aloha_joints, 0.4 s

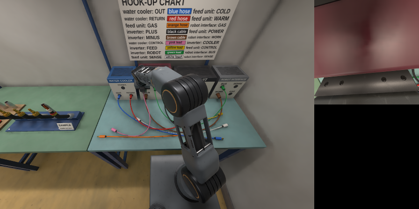R joints -29 29 87 -16 44 39, 576 241 140, 40 0 -92, -2 -100 -1, 16. Torso joints 404. Base. Camera 18 165 628, 65 -2 -76, -3 -100 0
[-0.499, 0.504, 1.514, -0.274, 0.775, 0.680, 0.17, 0.404, 0.000, 0.000, 0.000]

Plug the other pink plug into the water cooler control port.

[-0.505, 0.495, 1.520, -0.279, 0.784, 0.690, 0.32, 0.405, 0.000, 0.000, 0.000]
